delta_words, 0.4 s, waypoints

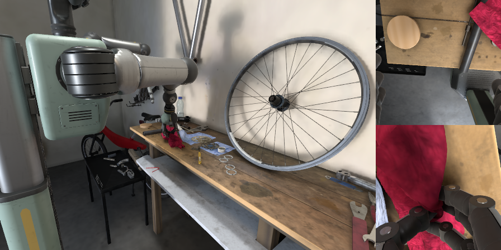R -108 366 1077, -6 97 22, -97 0 -25, 2, tips 0 -9 144, 23 -3 143, 0 10 149, -23 -12 140. L -267 191 1276, 0 100 0, 59 0 -81, 126, tips 0 76 145, 23 -74 147, 0 -74 147, -23 -74 147. Camera 404, 0 27 96, 100 -1 0

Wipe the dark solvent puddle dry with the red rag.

R left 2 up 65 near 6 tipaway 0 close 2t500529480i500491496m500475489r500496498 L right 0 tipaway 0
